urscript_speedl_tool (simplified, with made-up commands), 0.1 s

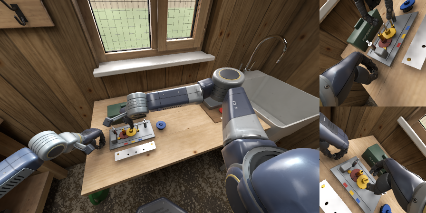R -153 454 347, 0 100 1, -62 -1 78, 30, tips 15 24 124, 24 69 125, 6 69 125, -10 40 66, -21 39 60. L -297 527 274, 1 100 0, -23 0 -97, 4, tips 15 -35 125, 24 -55 126, 6 -55 125, -10 -43 56, -22 -41 51. Base. Head -18 43. Camera 546, 0 69 72, 100 0 0

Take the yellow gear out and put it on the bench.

right: speedl(in_tool([0.002, -0.002, 0.125, 0.00, 0.00, 0.00]), a=5)
right: rq_move(175)
right: set_thumb([0.000, 0.000, 0.000])
right: set_index([0.000, 0.000, 0.000])
right: set_middle([0.000, 0.000, 0.000])
right: set_ring([0.000, 0.000, 0.000])
right: set_little([0.000, 0.000, 0.000])
left: speedl(in_tool([0.000, 0.000, 0.000, 0.00, 0.00, 0.00]), a=5)
left: rq_move(253)
left: set_thumb([0.000, 0.000, 0.000])
left: set_index([0.000, 0.000, 0.000])
left: set_middle([0.000, 0.000, 0.000])
left: set_ring([0.000, 0.000, 0.000])
left: set_little([0.000, 0.000, 0.000])
set_base([0.000, 0.000, 0.00])
set_head([0.00, 0.00])
